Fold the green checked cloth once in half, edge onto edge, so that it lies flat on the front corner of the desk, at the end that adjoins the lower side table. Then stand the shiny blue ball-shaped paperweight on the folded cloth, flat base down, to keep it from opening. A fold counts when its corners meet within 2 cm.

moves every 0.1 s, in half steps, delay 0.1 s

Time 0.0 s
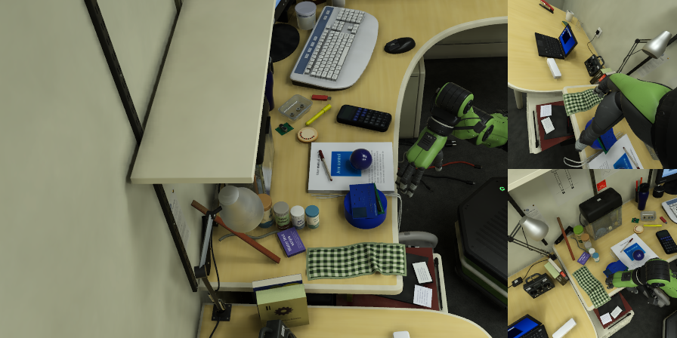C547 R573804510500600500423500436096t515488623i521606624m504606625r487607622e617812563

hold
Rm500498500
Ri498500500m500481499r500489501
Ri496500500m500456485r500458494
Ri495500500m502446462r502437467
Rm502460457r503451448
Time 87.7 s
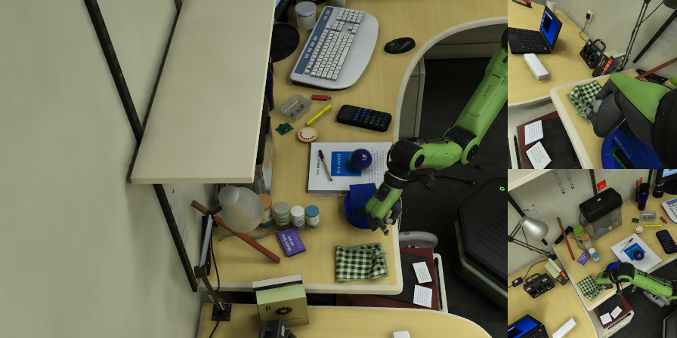C547 R549840499511598482414500449000t521544580i517548625m507544574r490540567e610831562

R506496525486526492500
R503496520487520494500
R502496515491516496500
R501498509494508499500
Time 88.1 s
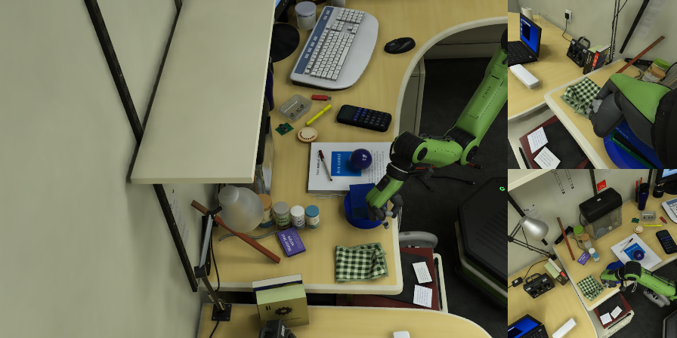C547 R550839503512595470406500465000t521544580i517548625m507544574r490540567e611836566

hold
hold
hold
R497500495506492501500
R494504490512484504500
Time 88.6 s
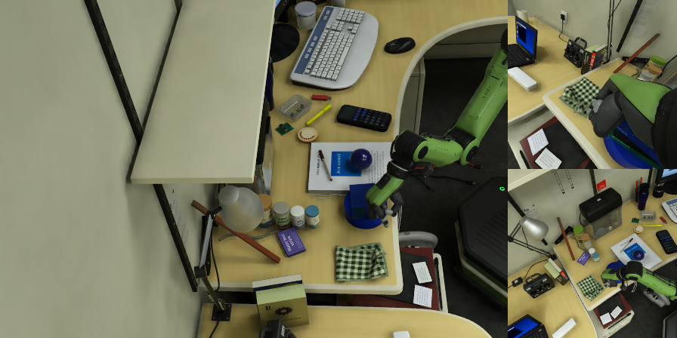C547 R550839504511594469406500467000t521544580i517548625m507544574r490540567e611837567

R490506485516478507500
R489506483517474508500
R489506483518472510500
R489508483516472511500
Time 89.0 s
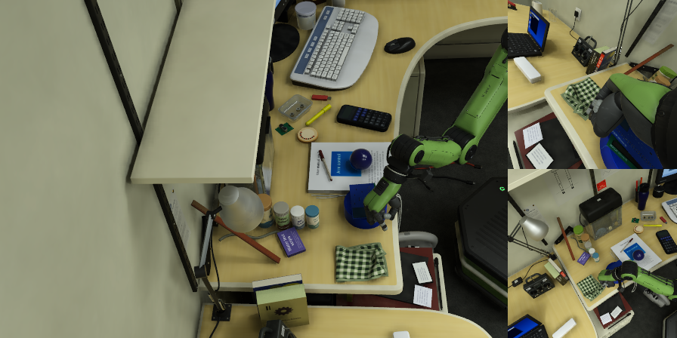C547 R548840501511598481412500453000t521544580i517548625m507544574r490540567e609833564

R489508483516472511500
R489506483515472512500
R490506485515472512500
R492508484513472513500
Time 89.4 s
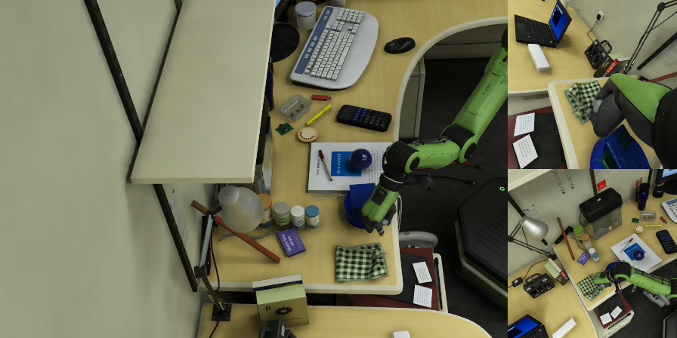C547 R546842498505600495423501436000t521544580i517548625m507544574r490540567e608828561

R492510484511472514500
R490510485511474514500
R493510488511474514500
R494514490510476515500
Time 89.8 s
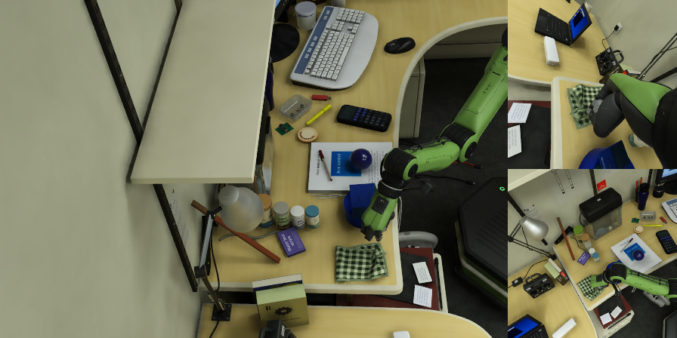C547 R543844495495600504438500421000t521544580i517548625m507544574r490540567e607825559

R494522490506484510500
R495530492503492505500
R497530495
R499526498
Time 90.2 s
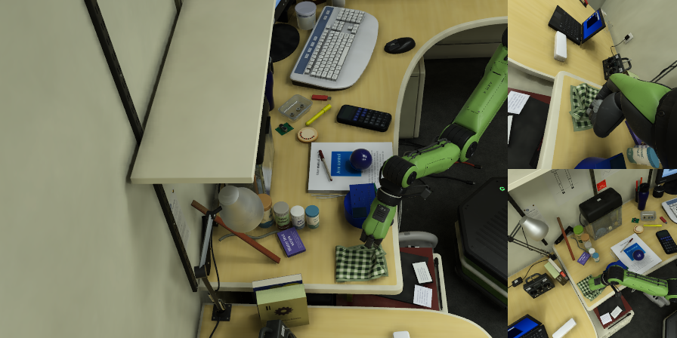C547 R541848493487599508449501414000t521544580i517548625m507544574r490540567e607825559

R499518498
R500512500
R500512500
R501510502
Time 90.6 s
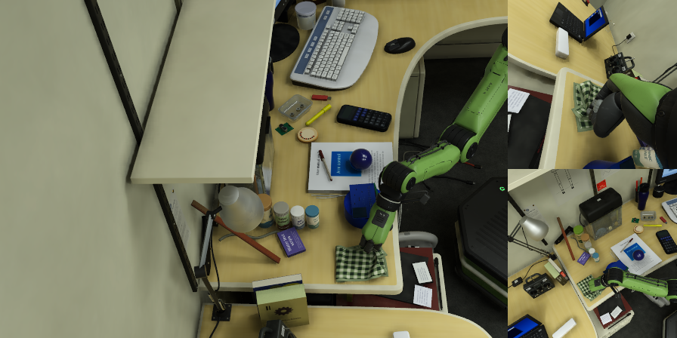C547 R541853493487599508449500414000t521544580i517548625m507544574r490540567e608826559

R503506505
R505500508
R505500511
R506500513
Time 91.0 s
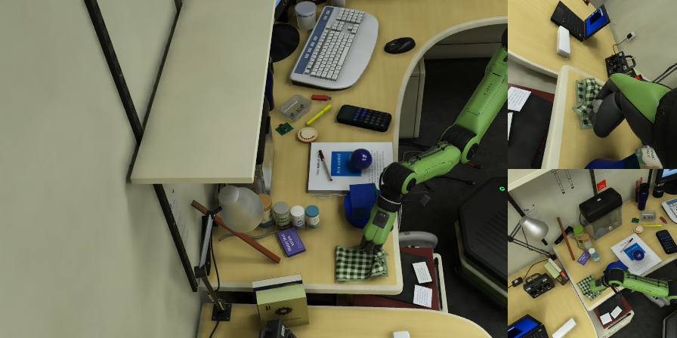C547 R542854494486599508449500414000t521544580i517548625m507544574r490540567e609828560

R506502513501500502500
R506500513
R507500512
R506500510
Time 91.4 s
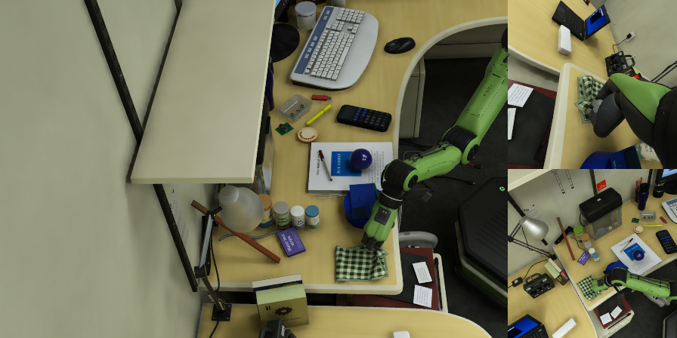C547 R543854497486599508449500414000t521544580i517548625m507544574r490540567e610831561

R504500507
R502498503
R501492502
R503482501
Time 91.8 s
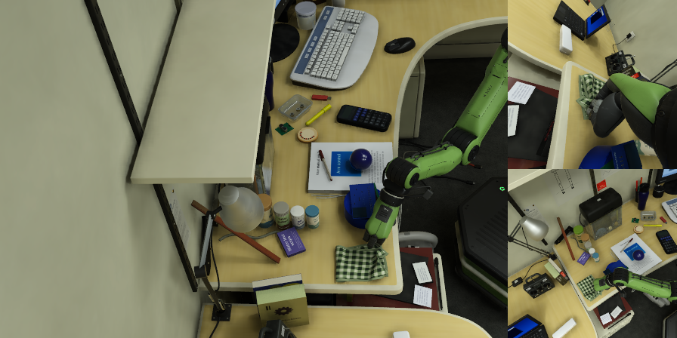C547 R544854498486599509449500414000t521544580i517548625m507544574r490540567e611832562

R512468504499500498500
R521458508
R518472506
hold
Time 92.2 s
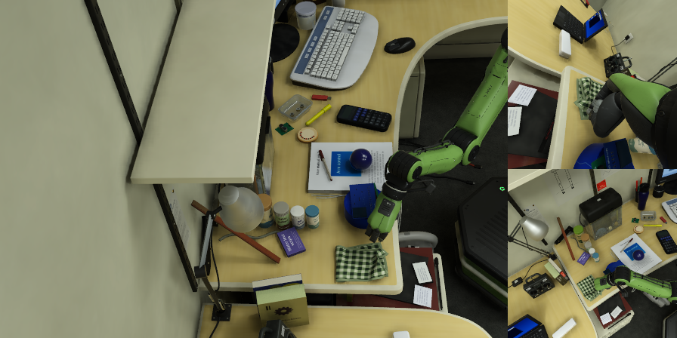C547 R546848499486599508449500414000t521544580i517548625m507544574r490540567e611832562

R502500499
hold
R502500496500500500500
R508504483498500497500
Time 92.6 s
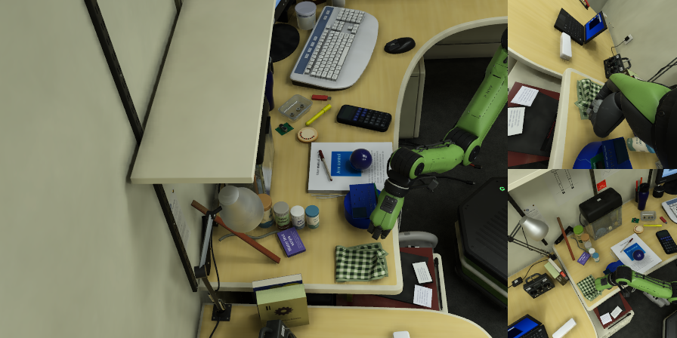C547 R547847499486599508449500414000t521544580i517548625m507544574r490540567e611832561

R513508468499500494500
R514516465499500494500
R509522473498500497500
R507526484
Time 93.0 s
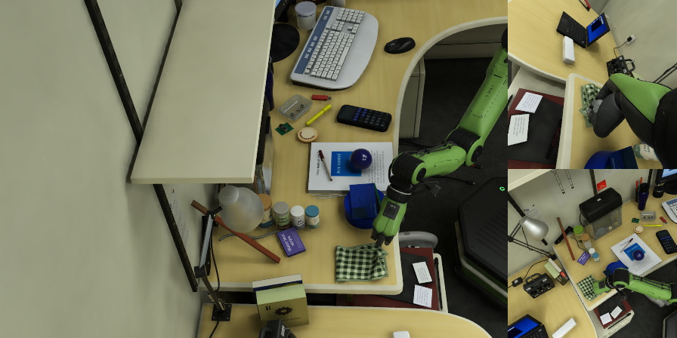C547 R550849493490599506449501414000t521544580i517548625m507544574r490540567e612830559

R502526492499500498500
R501520497
R502512499
R500510500
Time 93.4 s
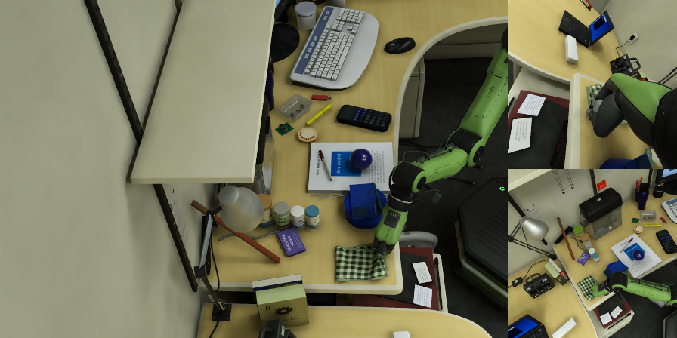C547 R550854492491599506449501414000t521544580i517548625m507544574r490540567e613831559

R500508500
R501506506
R500504512501500502500
R501504516
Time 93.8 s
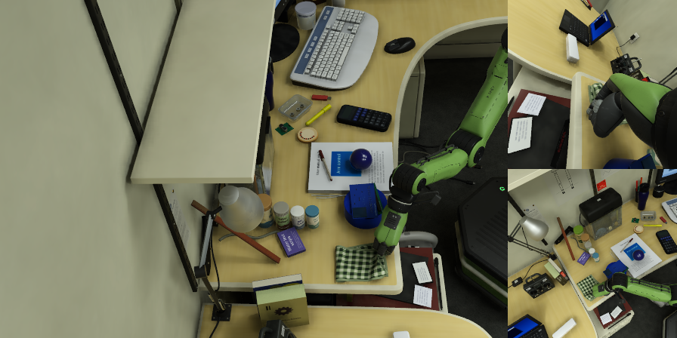C547 R550855492491599506449500414000t521544580i517548625m507544574r490540567e613832559

R501504516501500502500
R501504516501500502500
R499504517i499500500
R497504518503500501500
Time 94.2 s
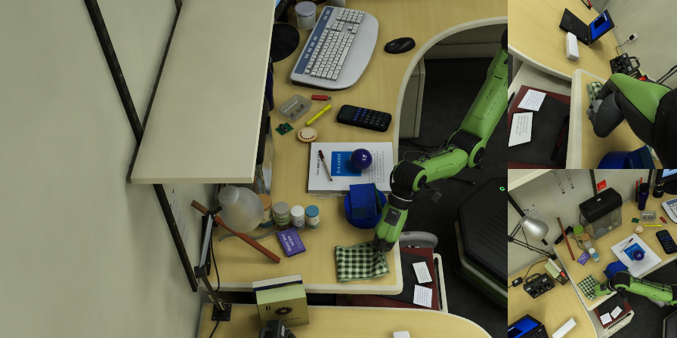C547 R551855495489599506449500414000t521544580i517548625m507544574r490540567e614834561

R496504519504500502500
R496504519
R496504519502500503500i500499500
R496504519
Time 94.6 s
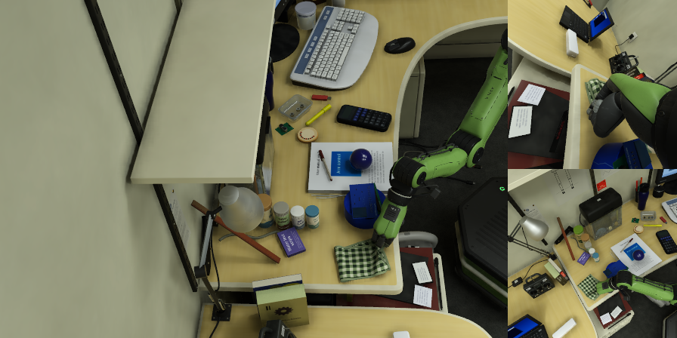C547 R550855499488599507449500414000t521544580i517548625m507544574r490540567e614836563

R494504518502500503500
R496504512
R499502506
R499494503502500499500
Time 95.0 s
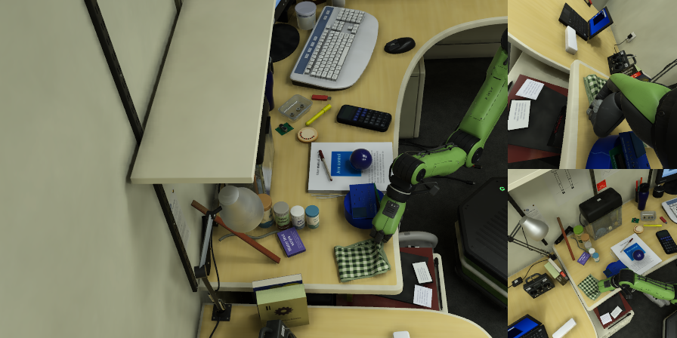C547 R549855502486599508449500414000t521544580i517547624m507544574r490540567e614838565

R498482501
R500462500i500501500
R503452501
R504468500
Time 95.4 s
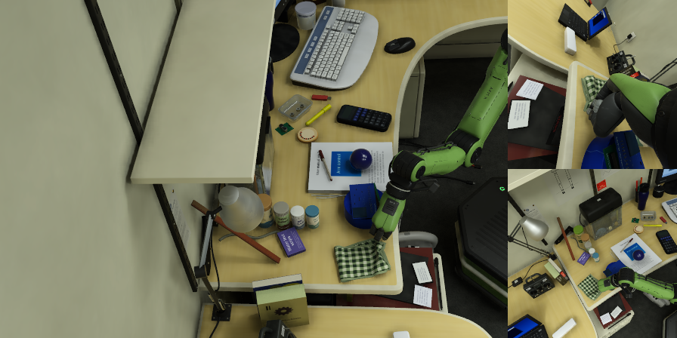C547 R549851502486599509449500414000t521544580i517547624m507544574r490540567e613836564

R502488499
hold
hold
R500494500497510495500
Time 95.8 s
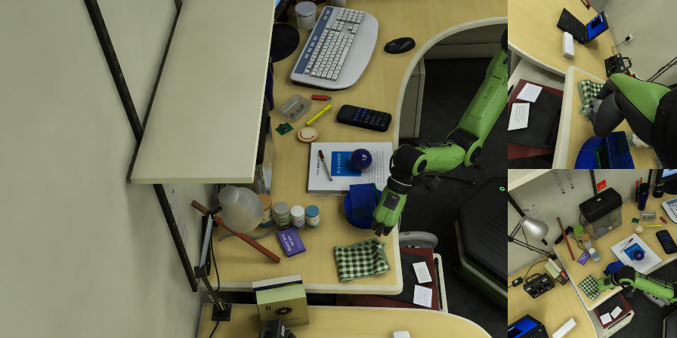C547 R549847502486599508450500414000t521544580i517548624m507544574r490540567e612835563

R498486501493520488500
R496482500489526486500
R494480499489528486500
R491480496487528487500
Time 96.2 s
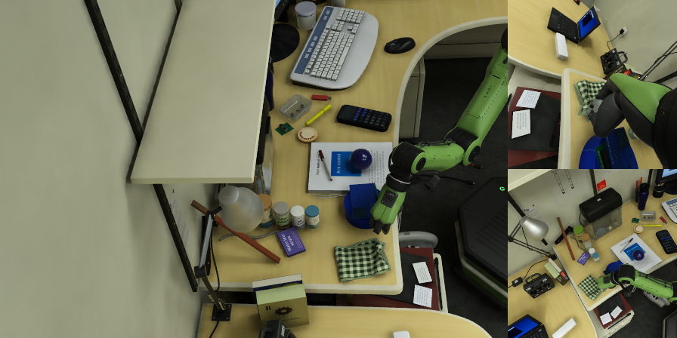C547 R549845502494600505439500420000t521544580i517548624m507544574r490540567e611833563

R489484493487528487500
R487488491485528488500
R485490491484528489500
R486490492485526491500
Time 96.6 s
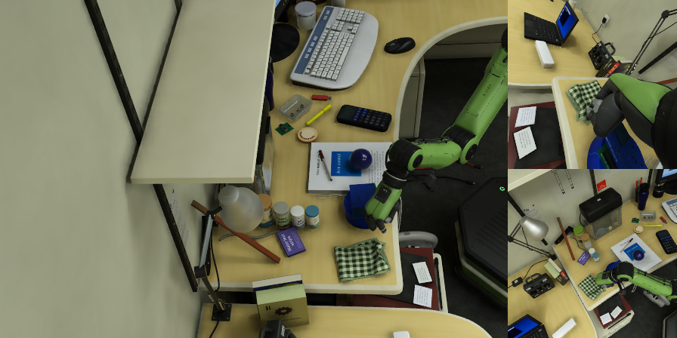C547 R548841500504600495424500435000t521544580i517548624m507544574r490540567e609831562

R489492493486524490500
R491494494489518493500
R492496495491514496500
R495498496493508497500
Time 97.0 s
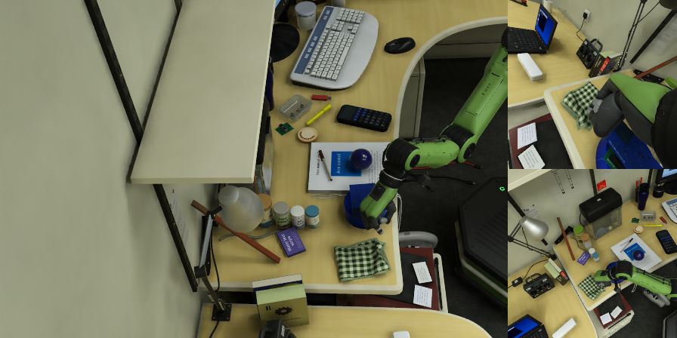C547 R545840498509598484414500449000t521544580i517548624m507544574r490540567e608830562

hold
R500498500500500500500
hold
Ri500498499
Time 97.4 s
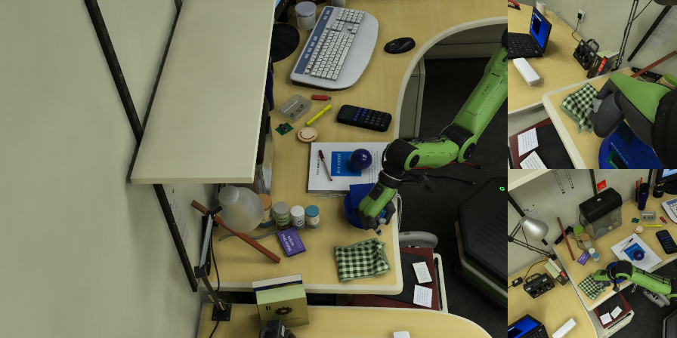C547 R545839498510598481412499452000t521544580i517548624m507544574r490540567e607829563

Rt500500508i499506502
Rt498492529i498526505
Rt496467542i498546502
Rt495449533i499547497
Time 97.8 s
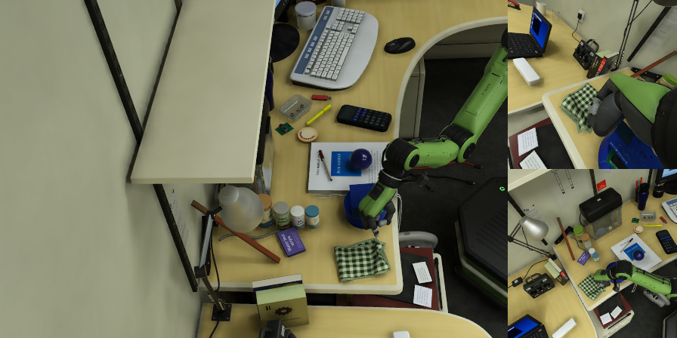C547 R545839498510598481412499452000t520541600i515565628m507544574r490540567e607829563

Rt496455514i500532495
Rt498474500
Rt499490497
Rt500496499
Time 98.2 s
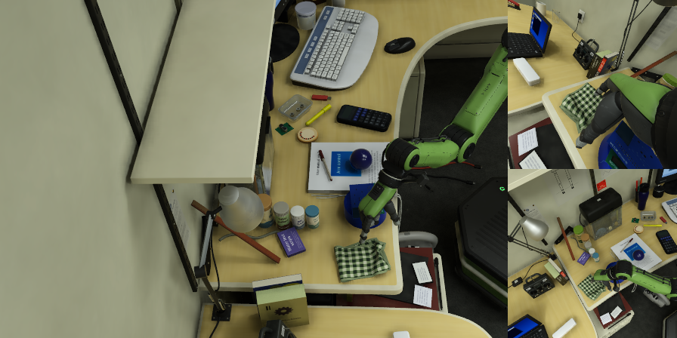C547 R545839498510598481412499452069t515490624i515605624m507544574r490540567e607829563

hold
hold
hold
R499520503496506498500t500502501i500493502
R500540504491512496500t500510502i500484502
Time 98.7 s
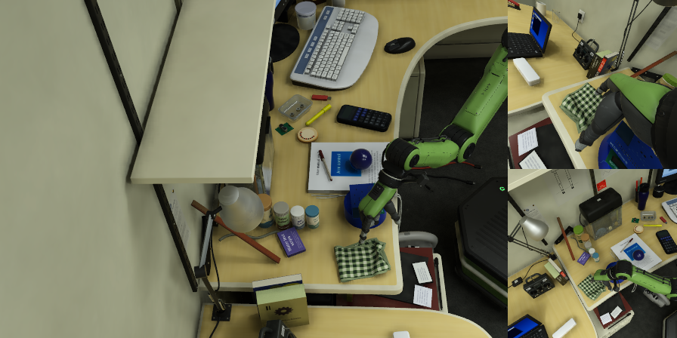C547 R545839498510598480412499453072t515488623i515605624m507544574r490540567e607829563

R500550507491514496500t500512501i500484501
R500546507491514496500t500513501i500489500
R500540504491512496500t500508500i500490500
R501532502492510498500i500488500
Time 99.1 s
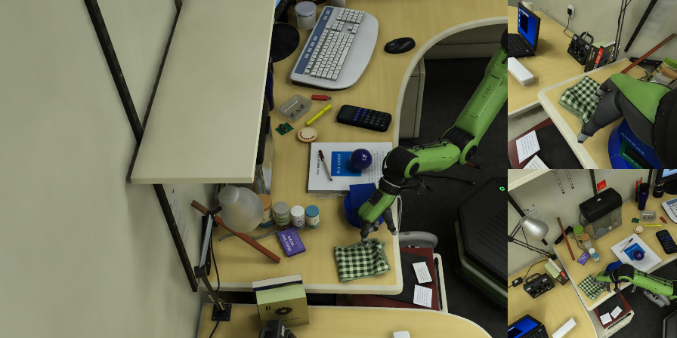C547 R545850499510596473407499462048t515502627i515587626m507544574r490540567e610836566

R500516500t500503498i500489500
Rt500508499i500488499
R500500500t500511500i500488500
Rt500512500i500495500
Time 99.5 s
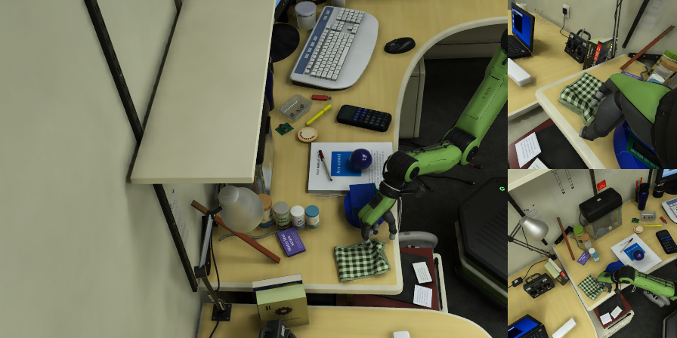C547 R545852499510595470406499465031t515511624i515570625m507544574r490540567e612838568

Rt500511500i500495500
Rt500510500
Rt500511500i500497500
R500500500t500504499i501494499r500500499
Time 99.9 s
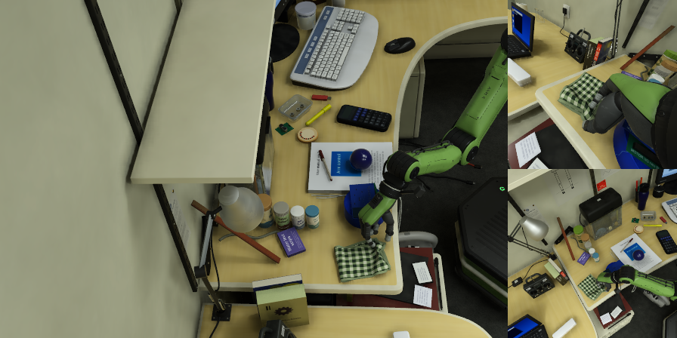C547 R545853499510595470406499465017t515523624i515565625m507544574r490540567e612838568

Rt501516495i503481494m500500498r500500497
Rt500502500i500498500m499500500r500500499
Rt501512497i501492497m500500498r500500499
Rt499495502i498511503m500500501r500500502
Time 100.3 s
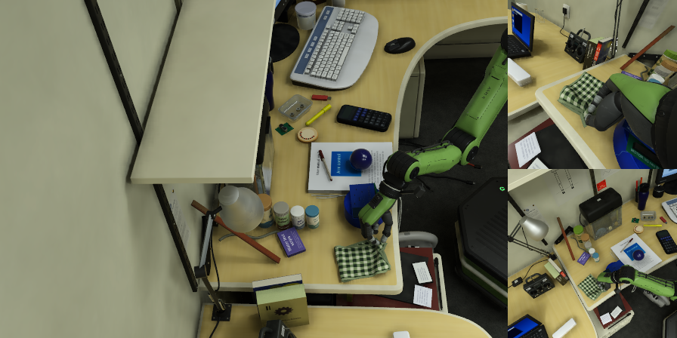C547 R545853499510595470406499465002t516533623i517556623m506544573r490540565e612838568

Rt499496502r500500501
hold
hold
hold
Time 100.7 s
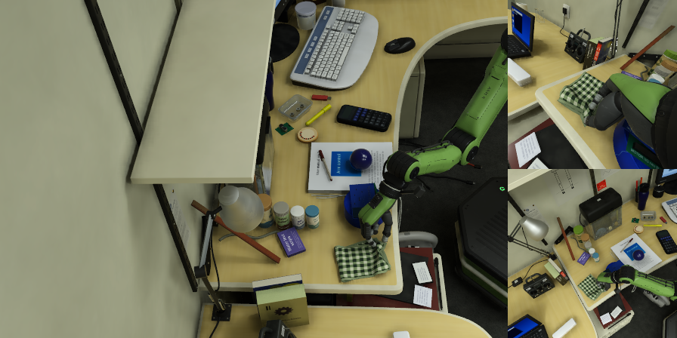C547 R545853499510595470406499465010t515529625i515564625m506544574r490540566e612838568

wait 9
R500502500
R500506500
R500510500
R500510500
R500510500
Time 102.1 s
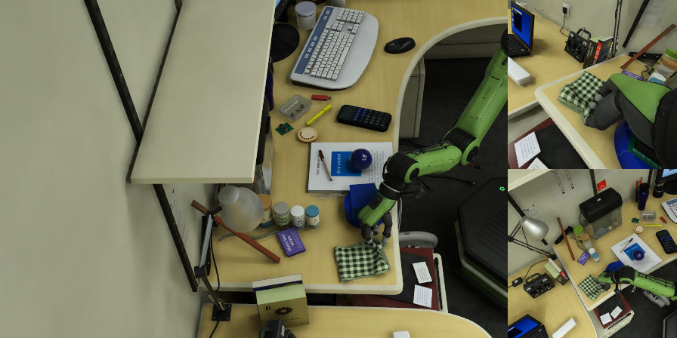C547 R544854499510595470406498465010t515529625i515564625m506544574r490540566e612839568

R500510500
R500510500
R500512500
R500500500
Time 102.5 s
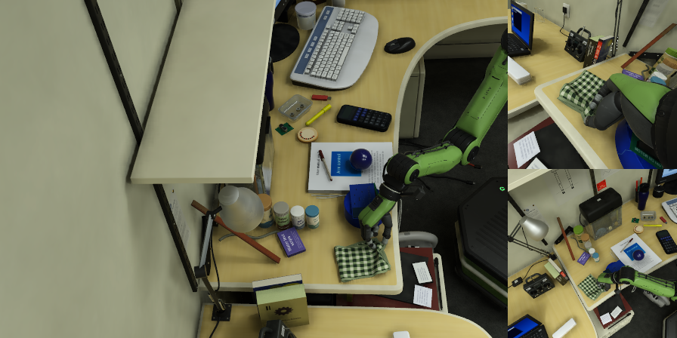C547 R545855499509595469406498465010t515529625i515564625m506544574r490540566e613839568

hold
hold
hold
hold
hold
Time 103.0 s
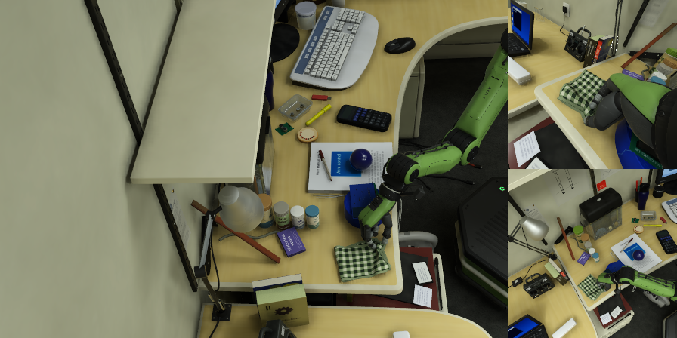C547 R545855499510595470406498465010t515529625i515564625m506544574r490540566e613839568

R500504500
R500506500
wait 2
R499506498499502498500t500506500i501495500
R500506496
R500506493t500507500i500495500
